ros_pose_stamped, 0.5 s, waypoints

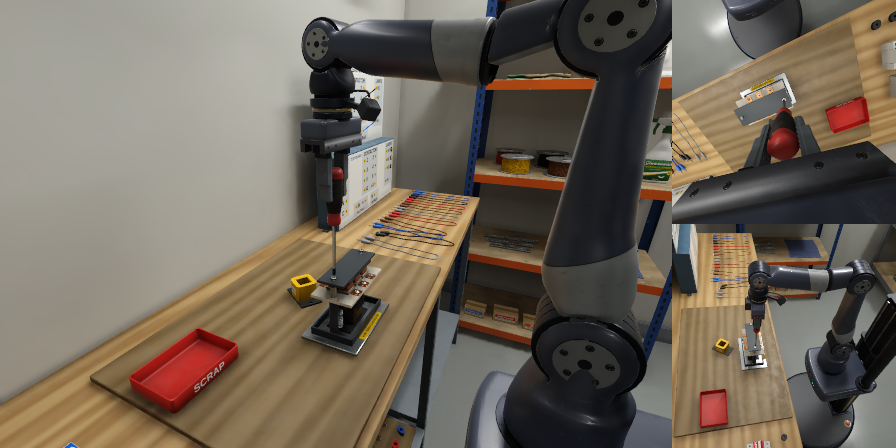R 443 -51 325, 0 0 -100, 16 99 0, 33. Base. Camera 194 477 489, 39 -85 -36, -91 -42 -1
pose: {position: {x: 0.4434, y: -0.0509, z: 0.3253}, orientation: {x: -0.079, y: -0.997, z: -0.001, w: 0.002}}
gripper: {position: 0.0328}
base: {forward: 0.0000, left: 0.0000, turn_left: 0.000}

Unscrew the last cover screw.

pose: {position: {x: 0.4457, y: -0.0500, z: 0.3254}, orientation: {x: -0.610, y: -0.792, z: 0.000, w: 0.000}}
gripper: {position: 0.0000}
